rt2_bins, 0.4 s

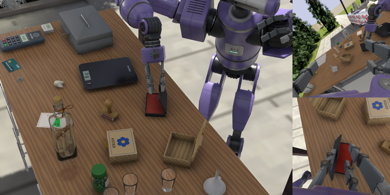R 508 -238 1118, 44 28 -85, 28 -94 -16, 32. L 397 149 1385, 67 -69 -28, -74 -57 -36, 128. Camera 1753 158 2231, -70 -25 -67, -35 94 1

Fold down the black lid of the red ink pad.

0 134 110 115 78 113 130 191 128 128 128 128 128 128 0
